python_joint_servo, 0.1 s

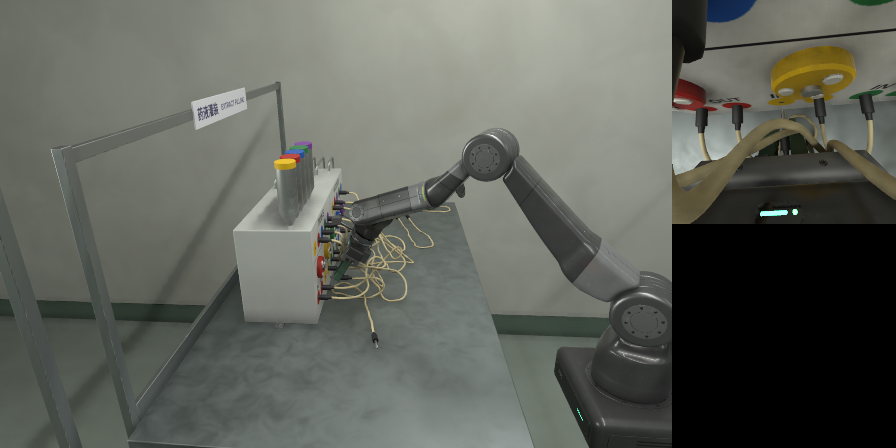R joints 25 55 57 19 41 -36, 724 -322 66, 52 0 -85, -1 -100 0, 13. Torso joints 410. Base. Camera 549 877 686, 14 -92 -36, -99 -13 -5
arm.servo_j([0.434, 0.959, 0.991, 0.337, 0.715, -0.630])
arm.gripper.move(0.013)
torso.move(0.410)
base.move(0.000, 0.000, 0.000)

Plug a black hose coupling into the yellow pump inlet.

arm.servo_j([0.432, 0.960, 0.981, 0.338, 0.726, -0.636])
arm.gripper.move(0.000)
